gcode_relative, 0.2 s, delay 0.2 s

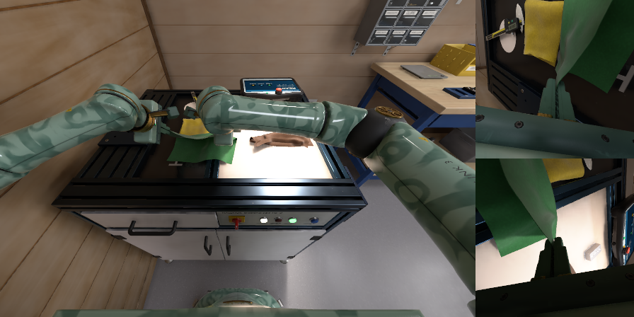R 571 34 993, 64 -2 -77, 77 -4 64, 2. L 582 242 991, 63 -2 -77, -77 4 -63, 2. Base. Head 0 49. Camera 162 0 1327, 66 0 -75, 0 -100 0

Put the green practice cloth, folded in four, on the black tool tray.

T1 G91 G1 X-9.4 Y-0.2 Z-10.1 A0.0 B0.4 C-0.3 S3.7
T2 G91 G1 X-7.5 Y0.1 Z-10.1 A0.0 B0.4 C-0.4 S3.8
